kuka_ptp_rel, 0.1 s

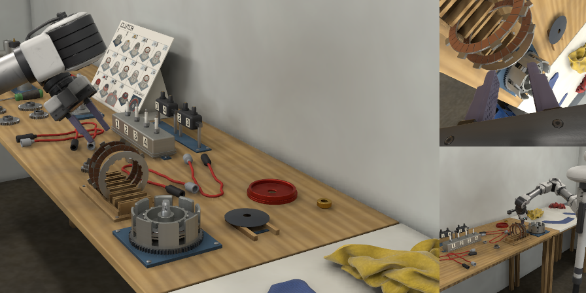R joints 7 114 -95 119 84 -108 -155, 615 256 173, 55 -37 -75, 80 0 60, 35. Torso joints 654. Base. Camera 541 -1226 648, 22 92 -33, 97 -23 1

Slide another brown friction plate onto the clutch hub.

PTP_REL {A1 -4.21, A2 -1.42, A3 -2.95, A4 -2.09, A5 0.89, A6 -0.75, A7 -1.60}
